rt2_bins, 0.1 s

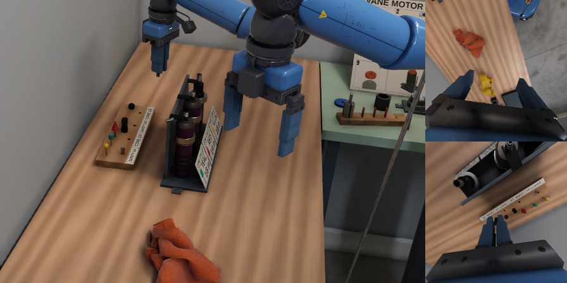R 246 -704 192, 1 -1 -100, 98 22 0, 10. L 626 -121 389, 0 0 -100, 0 100 0, 94. Base. Camera 1371 385 881, -68 -54 -50, -66 75 8

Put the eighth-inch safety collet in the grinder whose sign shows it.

0 119 137 133 128 128 142 255 128 128 128 128 128 128 0 128 128 128
